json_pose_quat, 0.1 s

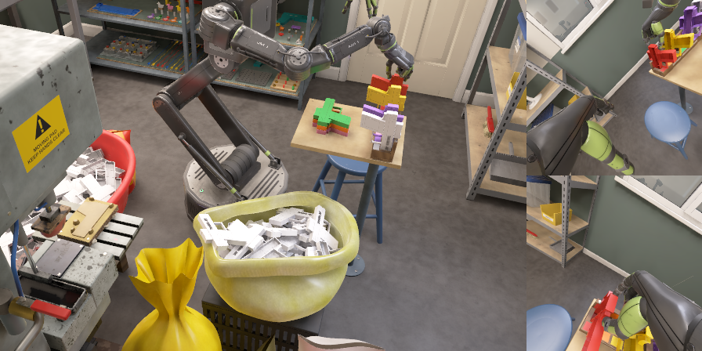R 627 86 173, -4 18 -98, 97 23 0, 25, tips 15 19 124, 16 74 125, 6 45 63, -10 43 56, -22 42 50. L 366 340 261, 0 0 -100, -100 0 0, 96, tips 15 12 123, 21 -106 124, 4 -106 125, -13 -107 122, -28 -104 102. Base. Camera 899 -1493 975, -34 68 -65, 88 48 4
{"right": {"position": [0.627, 0.086, 0.173], "rotation": [0.073, -0.616, -0.782, -0.060], "gripper": 0.025, "thumb": [0.015, 0.019, 0.124], "index": [0.016, 0.074, 0.125], "middle": [0.006, 0.045, 0.063], "ring": [-0.010, 0.043, 0.056], "little": [-0.022, 0.042, 0.050]}, "left": {"position": [0.366, 0.340, 0.261], "rotation": [0.001, 0.707, -0.707, 0.000], "gripper": 0.096, "thumb": [0.015, 0.012, 0.123], "index": [0.021, -0.106, 0.124], "middle": [0.004, -0.106, 0.125], "ring": [-0.013, -0.107, 0.122], "little": [-0.028, -0.104, 0.102]}, "base": [0.000, 0.000, 0.000]}

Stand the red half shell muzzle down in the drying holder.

{"right": {"position": [0.627, 0.086, 0.172], "rotation": [0.074, -0.616, -0.782, -0.060], "gripper": 0.010, "thumb": [0.015, 0.026, 0.123], "index": [0.016, 0.067, 0.124], "middle": [0.006, 0.044, 0.063], "ring": [-0.010, 0.044, 0.056]}, "left": {"rotation": [0.001, 0.707, -0.707, -0.001]}}
